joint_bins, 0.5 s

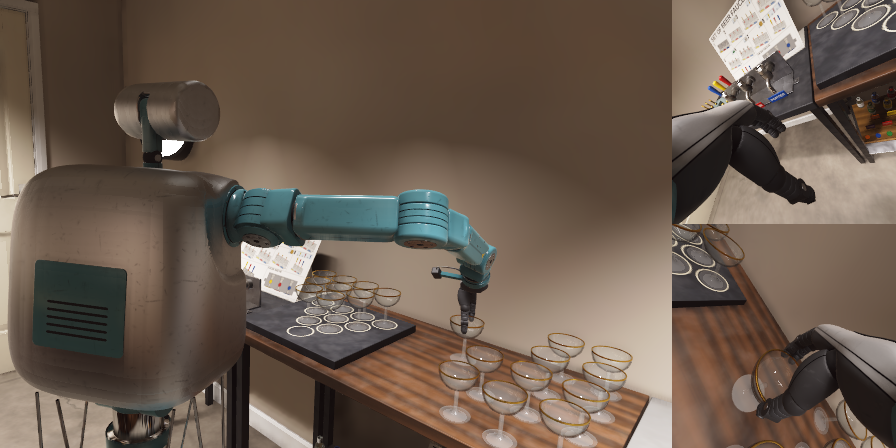R joints 58 100 -76 81 116 -32 -25, 385 -657 137, 0 -1 -100, 99 -11 0, 74, tips 15 4 125, 21 93 126, 4 93 125. L joints 39 35 -68 142 8 -107 74, 347 115 91, 0 0 -100, -100 0 0, 88, tips 15 5 124, 21 -98 125, 4 -98 125. Torso joints 314. Base. Camera -773 -573 555, 96 22 -16, 23 -97 4

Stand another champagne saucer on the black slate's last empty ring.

117 142 141 208 90 137 149 156 128 128 128 128 128 128 128 128 128 128 128 128 128 128 128 128 234 128 128 128 128 128 128 128 128 128 128 128 128 128
